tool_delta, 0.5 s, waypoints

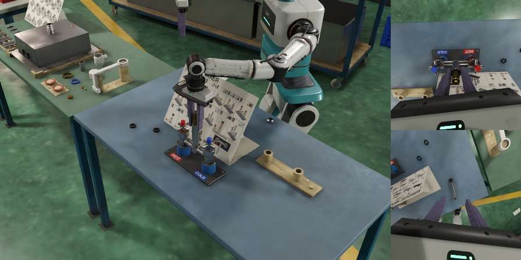R -65 824 1835, 0 100 0, -15 0 99, 62. L -1 970 1307, 0 100 0, -76 0 65, 29. Base. Camera 1168, 0 61 79, 100 0 0

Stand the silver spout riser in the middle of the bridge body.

R500500500 L498500501500500570511 B500500500
